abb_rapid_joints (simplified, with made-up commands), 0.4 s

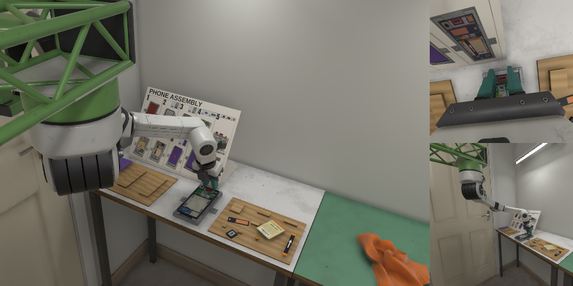R joints -37 73 102 83 -60 -62 137, 891 -88 839, 33 -7 -94, -20 -98 0, 27. Torso joints 464. Base. Camera -99 -337 1597, 84 21 -50, 27 -96 6
MoveAbsJ [-37.2,73.2,101.8,83.3,-60.4,-61.6,136.9], v10, fine, tool0;
g_MoveTo 26.5;
Set_torso [464.0];
Set_base [0.0,0.0,0.0];

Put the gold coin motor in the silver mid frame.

MoveAbsJ [-37.2,74.8,101.4,86.3,-60.9,-63.4,134.6], v50, fine, tool0;
g_MoveTo 19.5;
Set_torso [465.5];
